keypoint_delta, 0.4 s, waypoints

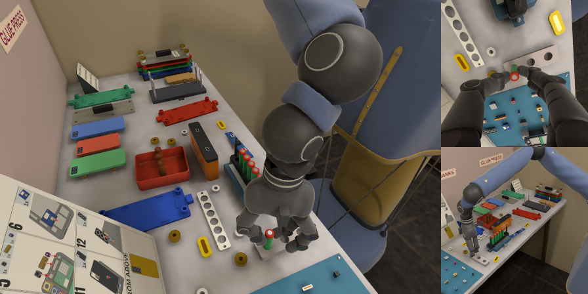R 87 468 259, 0 100 1, 100 0 -3, 22, tips 0 -18 177, 15 14 179, -15 39 178. Camera 530, -2 66 75, 100 2 0

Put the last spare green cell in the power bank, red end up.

R498413513515501498485501499t500507498i500488495m500500500
